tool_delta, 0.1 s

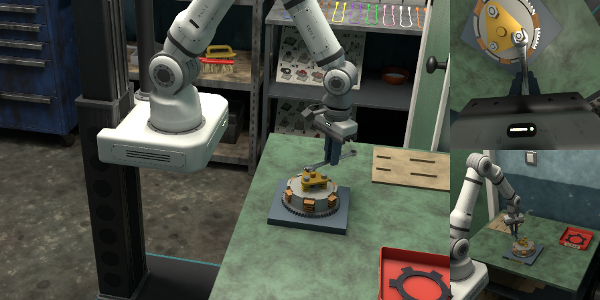R 278 783 1354, 0 100 1, -53 -1 85, 13. Base. Camera 890, 0 49 87, 100 -1 0

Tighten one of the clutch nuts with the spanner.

R501481501500500528487 B500500500
